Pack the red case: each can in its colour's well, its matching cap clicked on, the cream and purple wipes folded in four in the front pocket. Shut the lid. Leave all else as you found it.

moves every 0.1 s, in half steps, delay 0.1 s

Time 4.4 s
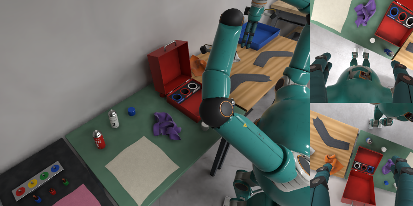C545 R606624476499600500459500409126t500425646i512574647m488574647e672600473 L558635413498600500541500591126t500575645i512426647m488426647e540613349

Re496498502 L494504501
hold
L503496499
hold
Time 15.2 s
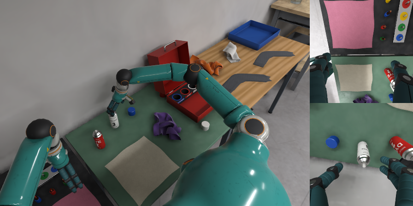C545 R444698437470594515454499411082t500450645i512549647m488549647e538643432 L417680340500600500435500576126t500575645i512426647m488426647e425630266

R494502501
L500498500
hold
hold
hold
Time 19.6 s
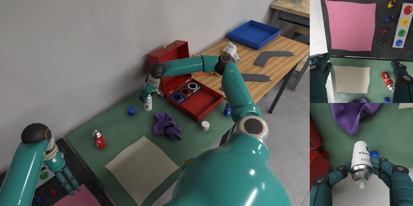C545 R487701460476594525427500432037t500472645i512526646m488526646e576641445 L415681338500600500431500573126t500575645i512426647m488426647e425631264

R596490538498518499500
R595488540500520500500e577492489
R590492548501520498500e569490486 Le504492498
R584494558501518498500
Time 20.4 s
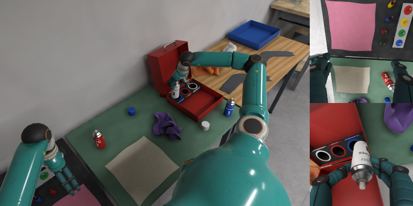C545 R526699484484594530410499456037t500472645i512526646m488526646e606640441 L415681338500600500431500573126t500575645i512426647m488426647e426630264

R575498572500518500500
R574496574500520500500
R574498571501520498500e507498497
R571498567501518498500
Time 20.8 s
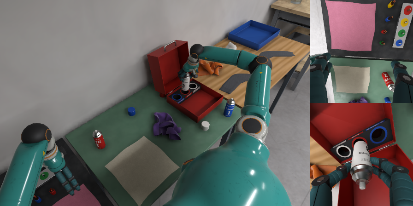C545 R542698501489594532405499469037t500472645i512526646m488526646e611641440 L415681338500600500431500573126t500575645i512426647m488426647e426630264

R559496557503514499500
R544498543503510499500
R521498523500506500500
R506498506
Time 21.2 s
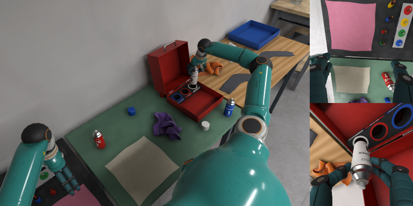C545 R555698513493594533402500480037t500472645i512526646m488526646e612641440 L415681338500600500431500573126t500575645i512426647m488426647e426630264

hold
hold
R496512500
R488526500499500502500
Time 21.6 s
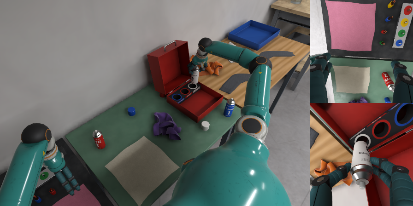C545 R556698514493594533402500481037t500472645i512526646m488526646e611641440 L414681338500600500431500573126t500575645i512426647m488426647e426630264

R489530498
R494524499
R498522499
R500524500
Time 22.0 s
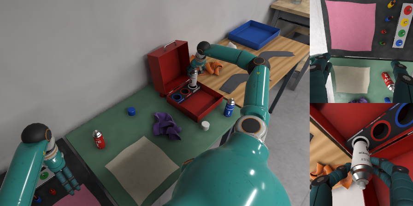C545 R554704514492594532402499481037t500472645i512526646m488526646e610643441 L414681338500600500431500573126t500575645i512426647m488426647e426630264

R500528500
R500534500
R500534500
R500530500
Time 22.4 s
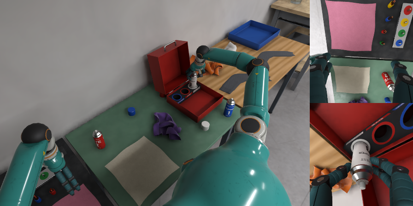C545 R554711514493594532402499481037t500472645i512526646m488526647e610645441 L415681338500600500431500573126t500575645i512426647m488426647e426630264

R498518499
hold
hold
hold
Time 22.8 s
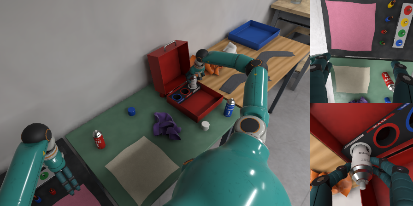C545 R554715514493594532402499481037t500472645i512526646m488526647e610646442 L415681338500600500431500573126t500575645i512426647m488426647e426630264

R500500500
Rt500517495i500487497m500486496
Rt500506499i500495499m500495499
Rt500499500i500501500m500501500
Rt500498500i500502500m500502500
Rt500497500i500503500m500503500
Rt500497500i500504500m500504500
Rt500488500i500513500m500512500
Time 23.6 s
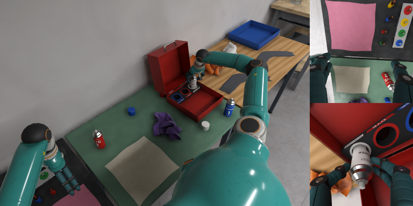C545 R554715514492594532402499481043t500469645i512528647m488529647e610646442 L415681338500600500431500573126t500575645i512426647m488426647e426630264

Rt500481500i500520500m500519500
Rt500484500
Rt500491500
hold
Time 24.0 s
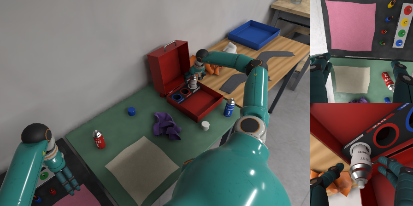C545 R554715514492594532402499481078t500451646i512547647m488546647e610646442 L415681338500600500431500573126t500575645i512426647m488426647e426630264

hold
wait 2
R500496500
R500478500
R500454500
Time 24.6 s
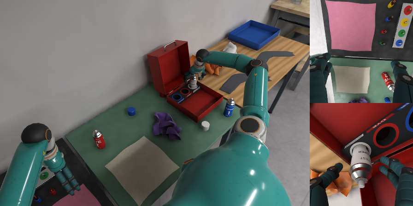C545 R554714514493594532402499481081t500450646i512549647m488548647e610646442 L415681338500600500431500573126t500575645i512426647m488426647e426630264

R500428500
R495416497
R468438471499492502500e500474493
R440472442500484500500
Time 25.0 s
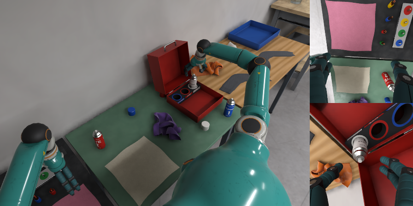C545 R553699513492594533402498480082t500450646i512549647m488548647e610643441 L415681338500600500431500573126t500575645i512426647m488426647e426630264

R426492429500480500500
R425498428500480500500
R425502428500480500500
R423502427500478500500
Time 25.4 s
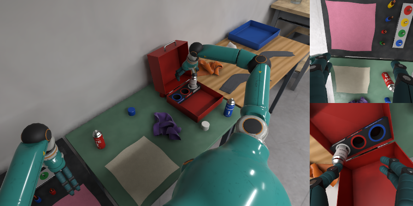C545 R537697497487594532406499465082t500450646i512549647m488548647e610640440 L415681338500600500431500573126t500575645i512426647m488426647e426630264

R424502425499478502500
R424500425499480502500
R425500428498480499500e461494509
R425502428498480499500e453488508
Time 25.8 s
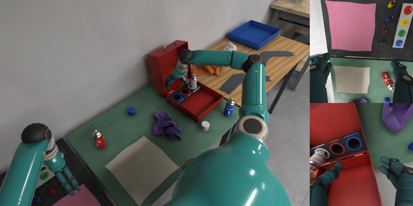C545 R521697481482594529413499451082t500450646i512549647m488548647e605639442 L415681338500600500431500573126t500575645i512426647m488426647e426630264

R422502429499480502500
R420502432499478502500
R419502434500478500500
R419500434500480500500
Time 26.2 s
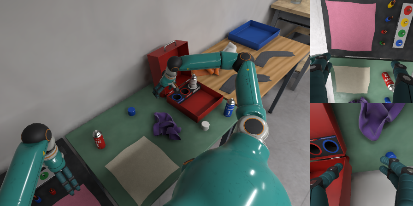C545 R503697465478594526422499438082t500450646i512549647m488548647e593638444 L415681338500600500431500573126t500575645i512426647m488426647e426630264

R419500434500480500500
R418500435500480500500e427494497
R418500435499480502500
R418500435499480502500
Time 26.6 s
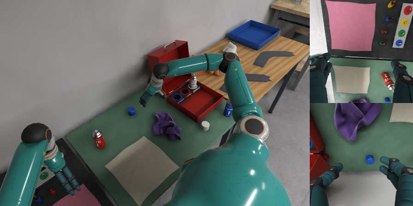C545 R485697450475594523432500426082t500450646i512549647m488548647e577638444 L415681338500600500431500573126t500575645i512426647m488426647e426630264

R418502435500478500500
R418500435502478501500
R418500435501480503500
R418500435499480502500e423500472
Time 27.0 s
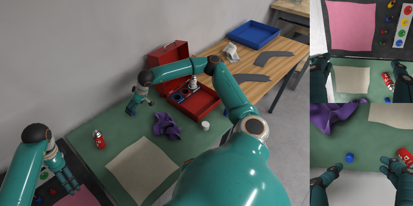C545 R467697435471594518445500416082t500450646i512549647m488548647e560639441 L414681338500600500431500573126t500575645i512426647m488426647e426630264

R419502436500480500500
R419502434502480501500
R419500434502480501500
R418500435500478500500
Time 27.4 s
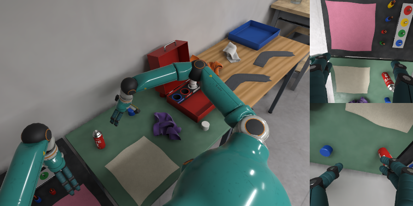C545 R449698420469594514459500409082t500450646i512549647m488548647e542640434 L415681338500600500431500573126t500575645i512426647m488426647e426630264

R419500436499480502500
R425502442501482503500
R441502454502484501500
R461504469502490501500
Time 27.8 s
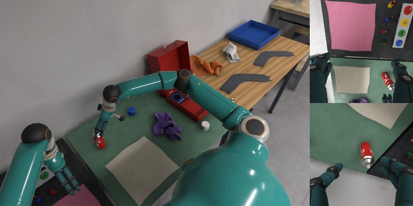C545 R432698406467594509473500404082t500450646i512549647m488548647e526643422 L414681338500600500431500573126t500575645i512426647m488426647e426630264

R482504484
hold
hold
hold
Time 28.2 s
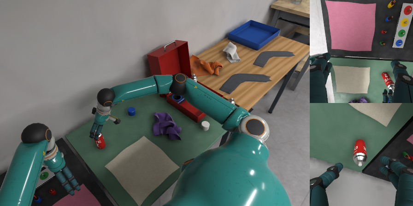C545 R429699403467594509475500403082t500450646i512549647m488548647e521644417 L415681338500600500431500573126t500575645i512426647m488426647e426630264

R493520503t500506500i500496500m500496500
R485540505i500495500
R480556506i500495500m500495500
R479562508i500495500m500495500
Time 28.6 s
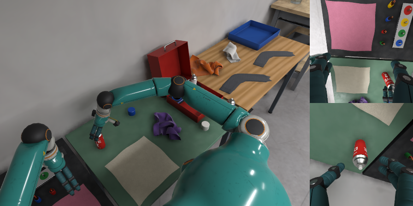C545 R427704404467594509475500403074t500455646i512545647m488545647e520647416 L415681338500600500431500573126t500575645i512426647m488426647e426630264

R480556506t500501500i500495500m500495500
R485544505t500502500i500495500m500495500 L500500500
R492524502t500504500i500495500m500495500
Rt500505500i500495500m500495500
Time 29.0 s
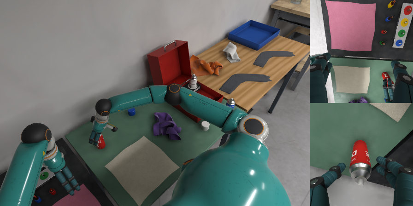C545 R423715405467594508475500403066t500457646i512540647m488540647e517655413 L414681338500600500431500573126t500575645i512426647m488426647e426630264

Rt500505500i500495500m500495500
R500500500t500505500i500495500m500495500
Rt500505500i500495500m500495500
Rt500505500i500495500m500495500
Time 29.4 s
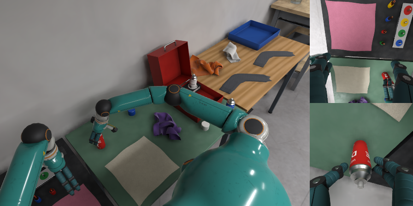C545 R423716405466594508475500403055t500463646i512534647m488534647e516655413 L415681338500600500431500573126t500575645i512426647m488426647e426630264

Rt500505500i500495500m500495500
Rt500505500i500495500m500494500
Rt500505500i500495500m500494500
Rt500505500i500495500m500494500
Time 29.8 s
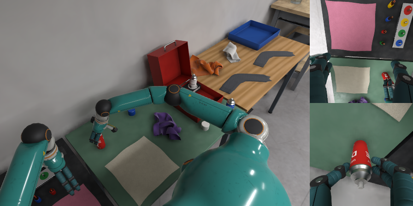C545 R423716405466594508475500403042t500469646i512528647m488527647e516655413 L415681338500600500431500573126t500575645i512426647m488426647e426630264

Rt500500499i500495500m500494500
Rt500502500i500499500m500498500
Rt500511497i500494498m500493498
Rt500521494i500489496m500488496
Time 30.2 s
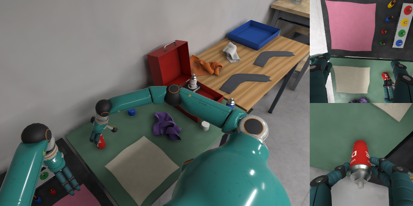C545 R423716405466594508475500403040t500468646i512526647m488525647e516655413 L414681338500600500431500573126t500575645i512426647m488426647e426630264

Rt500525491i500484495m500483494
Ri500483495
Rm500482494
Ri500482495
hold
R500496500
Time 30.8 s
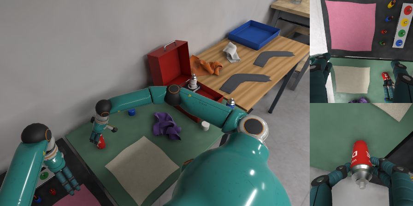C545 R423716405467594508475500403037t500472645i512526646m488525647e516655413 L414681338500600500431500573126t500575645i512426647m488426647e426630264

R502478501
R506460506
R532460524500506500500
R560468544500514500500
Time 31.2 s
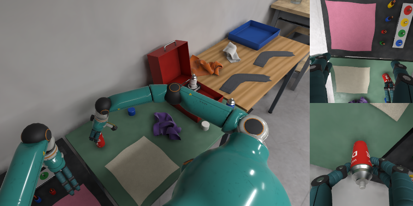C545 R423711406466594509475500403037t500472645i512525646m488525647e517653413 L414681338500600500431500573126t500575645i512426647m488426647e426630264

R578478557500518500500
R582486557498520499500
R584490558498520499500e570476555
R582490557498518499500e574474548
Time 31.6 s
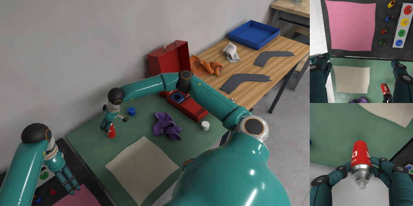C545 R439706417468594513463500407037t500472645i512525646m488525647e531647427 L415681338500600500431500573126t500575645i512426647m488426647e426630264

R584490558498518499500
R583492560499520497500
R583490560501520498500
R582490557500520500500
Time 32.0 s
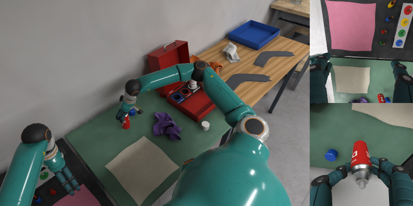C545 R457704431470594517450499414037t500472645i512525646m488525647e548642437 L415681338500600500431500573126t500575645i512426647m488426647e426630264

R584490558498520499500
R583490560499520497500
R583490560501520498500
R581490559500518500500e575486508
